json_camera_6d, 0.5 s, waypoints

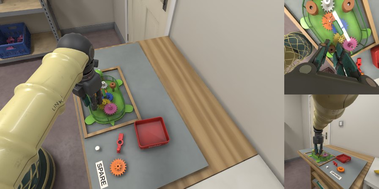R -179 25 596, -6 58 82, 87 43 -24, 21. Camera 594, 6 -58 -81
{"arm": {"position": [-0.179, 0.025, 0.596], "rotation": [0.491, -0.695, 0.526, 0.869, 0.431, -0.241], "gripper": 0.021}}

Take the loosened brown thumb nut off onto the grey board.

{"arm": {"position": [-0.178, 0.019, 0.589], "rotation": [0.495, -0.692, 0.525, 0.867, 0.435, -0.244], "gripper": 0.000}}
